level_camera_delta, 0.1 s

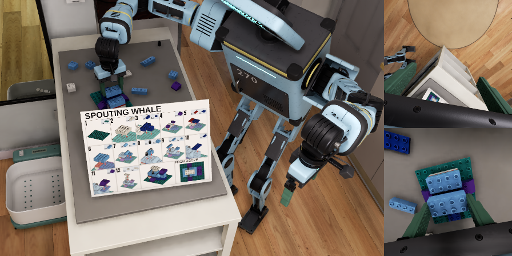R -242 1197 1267, 0 100 0, -86 1 -51, 62. L 330 915 637, 0 100 0, -70 0 -71, 110. Base. Camera 1296, 4 74 67, 100 -6 0

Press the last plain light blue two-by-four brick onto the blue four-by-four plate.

R499510502500500500490 L500500500
